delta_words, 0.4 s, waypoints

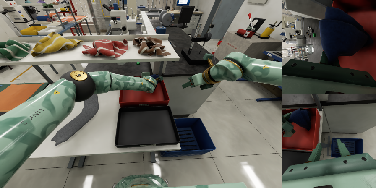R 261 344 377, -17 84 51, 95 1 31, 50. L 24 426 523, -4 53 85, 2 85 -53, 8. Base. Head -3 48. Camera 505, 0 74 67, 100 0 0

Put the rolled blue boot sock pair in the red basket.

R right 0 L right 1 down 14 near 20 tipnear 2 close 3 B500500500 E499500
